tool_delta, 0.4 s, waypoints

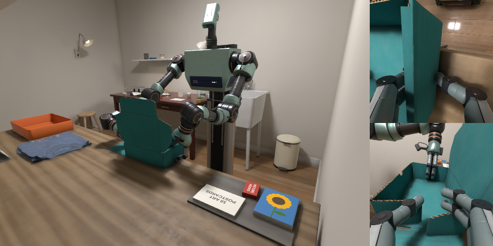R -249 353 929, 81 20 -55, -52 -20 -83, 27, tips 0 -21 144, 12 24 146, -12 23 147. L -56 405 805, -34 92 22, 77 40 -49, 11, tips 0 12 143, 12 -16 145, -12 -16 145. Base. Camera 1230, -1 29 96, 100 2 0

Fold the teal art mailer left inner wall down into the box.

R496498501500500501505t500496501i500500500m500500499 L501490505467500501510t500504499i500495500m500495500 B500500500
